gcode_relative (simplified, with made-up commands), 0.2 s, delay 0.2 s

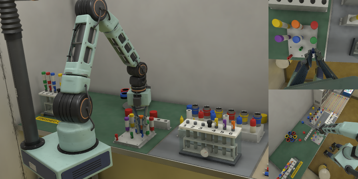R 414 84 935, 0 0 -100, 57 -82 0, 11. Base. Camera -589 -1055 1640, 62 72 -32, 74 -67 -7

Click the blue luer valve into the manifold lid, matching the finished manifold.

G91 G1 X5.2 Y-13.4 Z43.6 A0.0 B0.0 C0.0 S0.0
